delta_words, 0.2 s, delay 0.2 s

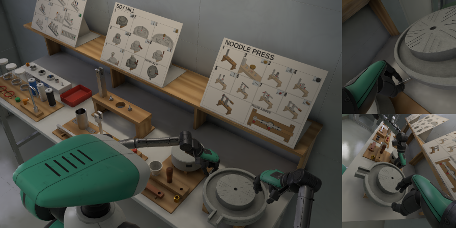R 328 945 715, -3 100 5, -51 -6 86, 36, tips 15 21 125, 23 72 126, 6 73 125, -10 40 66, -21 39 59. L 171 1087 934, 3 100 -8, -96 1 -27, 0, tips 15 -35 124, 16 -57 126, 6 -45 63, -10 -42 56, -21 -41 51. Base. Camera 1120, 0 63 78, 100 0 0

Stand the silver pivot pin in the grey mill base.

R right 0 close 1t500500500i500500500m500499500r500500500l500500500 L right 2 up 9 away 11 tipaway 5 cw 3 tipright 1 close 1t501491497i501509497m500500500r500499500l500500500 B500500500
